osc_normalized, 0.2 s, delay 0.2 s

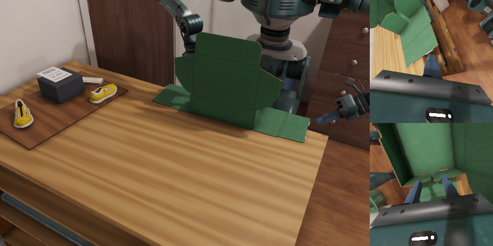R 467 -123 85, 1 17 -98, 100 5 2, 51. L 394 305 19, 24 -75 -62, -61 38 -69, 0. Base. Camera 1384 319 653, -71 -38 -59, -48 88 1

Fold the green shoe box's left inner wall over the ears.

[0.000, 0.000, 0.000, 0.000, 0.000, 0.000, 0.07, 0.013, -0.089, 0.088, 0.000, 0.000, 0.000, 1.00, 0.000, 0.000, 0.000]
